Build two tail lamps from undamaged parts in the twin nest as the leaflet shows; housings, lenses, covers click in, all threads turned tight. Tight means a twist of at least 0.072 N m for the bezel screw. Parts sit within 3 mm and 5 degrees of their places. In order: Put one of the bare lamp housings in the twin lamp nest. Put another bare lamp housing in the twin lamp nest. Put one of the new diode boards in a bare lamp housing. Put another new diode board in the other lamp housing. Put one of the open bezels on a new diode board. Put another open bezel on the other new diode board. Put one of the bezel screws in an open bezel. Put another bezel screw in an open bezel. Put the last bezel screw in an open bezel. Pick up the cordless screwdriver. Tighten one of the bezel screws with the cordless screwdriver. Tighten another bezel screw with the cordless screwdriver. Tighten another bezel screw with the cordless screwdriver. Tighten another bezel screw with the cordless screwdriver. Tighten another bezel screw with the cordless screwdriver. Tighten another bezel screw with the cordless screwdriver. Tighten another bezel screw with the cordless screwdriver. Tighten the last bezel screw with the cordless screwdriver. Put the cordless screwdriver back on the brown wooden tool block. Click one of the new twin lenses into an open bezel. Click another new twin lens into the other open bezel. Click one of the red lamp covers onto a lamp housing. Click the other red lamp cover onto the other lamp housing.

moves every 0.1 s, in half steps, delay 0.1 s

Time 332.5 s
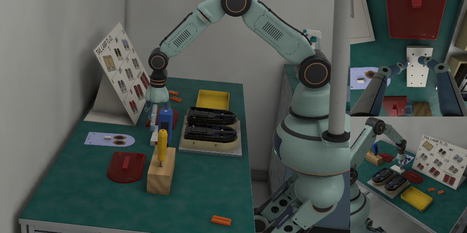C524 R493707697500600500582500442084t500493647i525515650m402556626e556584691

R500468500506524499500t500502499
R501468498511540498500
R499474497514552497500
R499480497514558497500
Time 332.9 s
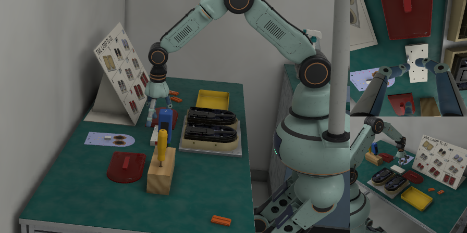C524 R493700697502600505567503425079t500496645i522513647m402556626e558581689

R501488498516560498500
R501492498518562502500
R499494497519562503500
R499496497519560503500
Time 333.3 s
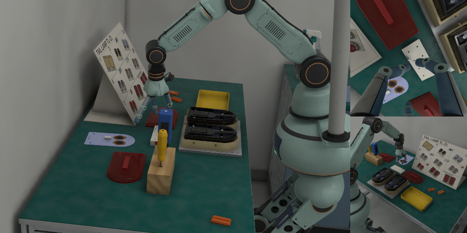C524 R493697697507599516527513405079t500496645i522513647m402557626e558582686

R501498498518560505500
R501500498519558508500
R499500497521560509500
R499502497521558511500
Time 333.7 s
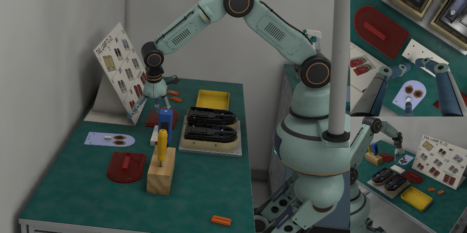C524 R493697697512596526483527405079t500496645i522513647m402557626e556585683

R501504498523558513500
R501502498523558513500
R501502498523556515500
R501504498525554516500
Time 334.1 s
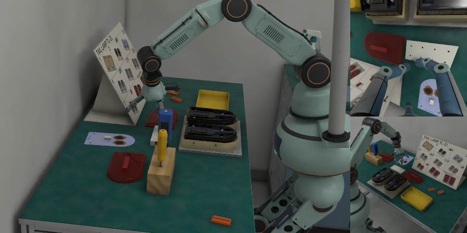C524 R494697697516592535442538428079t500496645i522513647m402557626e553588680

R499506497524556518500
R499506497525554521500
R501506498526554522500
R501506498526552522500
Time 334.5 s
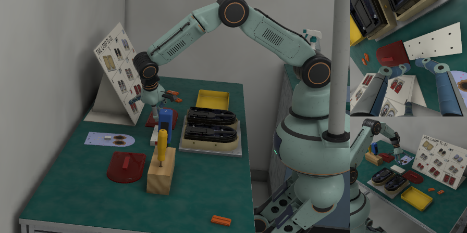C524 R494698696520587545414537466079t500496645i522513647m402557626e551592677

R501506498526552522500
R501508498527552525500
R501508498529550526500
R501508498530548527500
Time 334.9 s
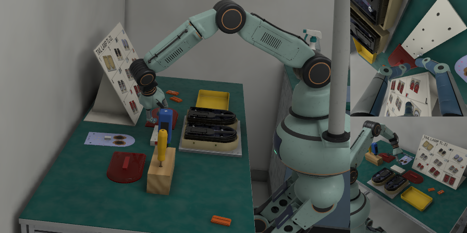C524 R494699696524581553403523509079t500496645i522513647m402557626e548598674

R499510497531546530500
R499514497530546531500
R501516498530544531500
R501518498530542531500
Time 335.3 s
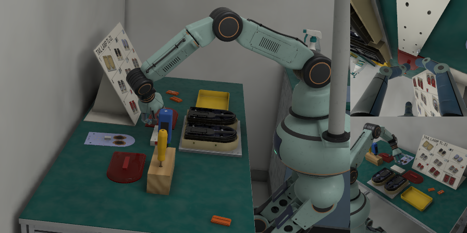C524 R494702696527574562411496545079t500496645i522513647m402557626e546605671

R501520498527536527500
R500522500521530523500
R500522500512518515500
R500518500507508507500
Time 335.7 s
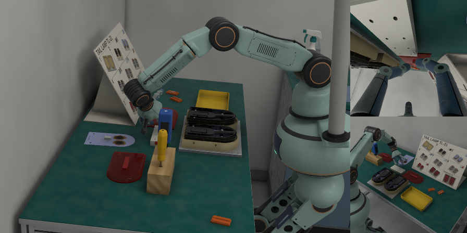C524 R495706696530568567428470562079t500496645i522513647m402557626e543611669

R503512499
R500504500
R500502500
hold
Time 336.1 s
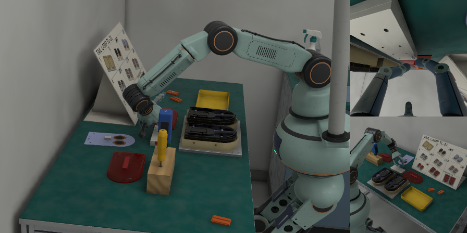C524 R495708696530566568429468563079t500496645i522513647m402557626e543613669

hold
hold
R500504500t500499500
R500508500
R498510499
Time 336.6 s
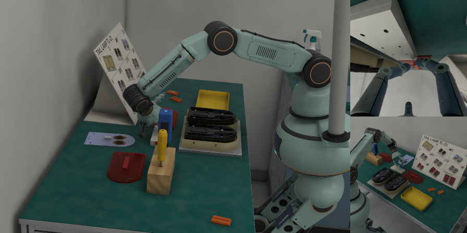C524 R495709696530566568429468563079t500495645i522513647m402557626e543614668

R498510499
R500508500
R500508500
hold
